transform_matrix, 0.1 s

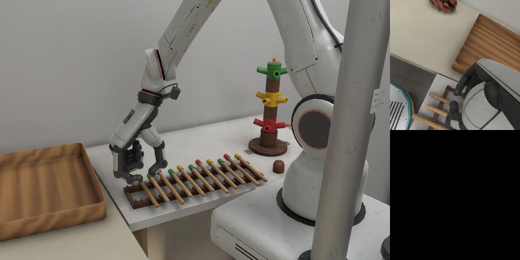R 474 137 63, -26 -19 -95, 28 92 -26, 5, tips 24 48 155, 25 86 157, 9 61 105, -14 57 94, -30 56 85. Base. Camera -327 658 617, 70 -59 -40, -64 -77 2
matrix: -0.923 0.282 -0.261 0.474 0.335 0.923 -0.188 0.137 0.188 -0.261 -0.947 0.063; gripper: 0.005; thumb: 0.024 0.048 0.155; index: 0.025 0.086 0.157; middle: 0.009 0.061 0.105; ring: -0.014 0.057 0.094; little: -0.030 0.056 0.085
base: 0.000 0.000 0.000

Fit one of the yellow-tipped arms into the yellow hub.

matrix: -0.931 0.258 -0.257 0.475 0.311 0.930 -0.195 0.138 0.189 -0.262 -0.946 0.048; gripper: 0.004; index: 0.025 0.085 0.157; middle: 0.009 0.062 0.106; ring: -0.014 0.057 0.093
